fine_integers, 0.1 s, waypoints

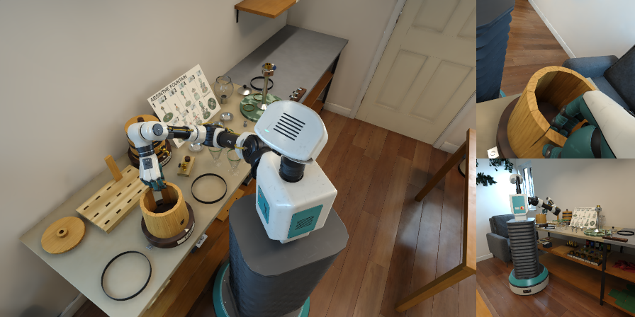R 375 -307 990, -18 0 -98, 18 98 -3, 9, tips 15 34 124, 21 59 125, 4 59 125, -10 40 66, -22 39 60. Base. Camera 326 397 1857, -24 -63 -74, -94 33 3
37540,-30660,99018,-2758,-29449,243,943,1550,3420,12421,2057,5866,12544,350,5861,12462,-970,4034,6598,-2172,3892,5986,0,0,0

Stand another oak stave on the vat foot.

37624,-30563,98872,-2754,-29479,195,0,1605,4590,12058,2027,5189,12330,384,5442,12269,-974,4031,6596,-2146,3886,5839,-14,-6,-2
